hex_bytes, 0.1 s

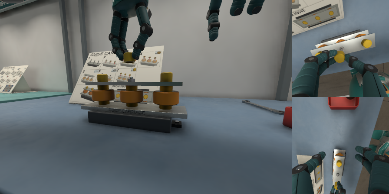R 150 -112 212, 1 100 -1, -14 -1 -99, 75, tips 0 -47 146, 12 45 147, -12 46 147. L -38 -68 263, -2 100 3, 81 3 -59, 17, tips 0 18 145, 12 -16 146, -12 -18 147. Base. Camera 101, 0 14 99, 100 0 0

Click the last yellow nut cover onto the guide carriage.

800800800800800800676800800800800800800800800800802806809800800800FAD800800800800800800800800800800800800
